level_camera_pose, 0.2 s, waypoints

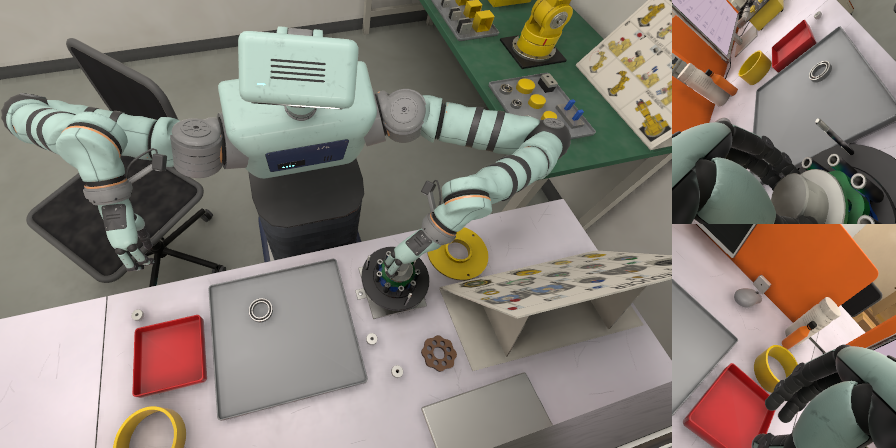R -335 589 284, 0 100 0, 14 0 -99, 19, tips 13 24 104, 20 55 105, 5 56 105. L 138 698 311, -2 100 1, 81 1 59, 28, tips 13 -19 104, 20 -59 105, 5 -59 105. Base. Camera 832, 0 86 50, 100 -1 0
R416647321500600500514500401019t500500500i500500500m500500500 L535675328498600501581501559028t500500500i500500500m500500500 B500500500

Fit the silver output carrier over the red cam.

R414645321500600500511500401019 L534675328498600501581501559013t501495499i499503500m500503500
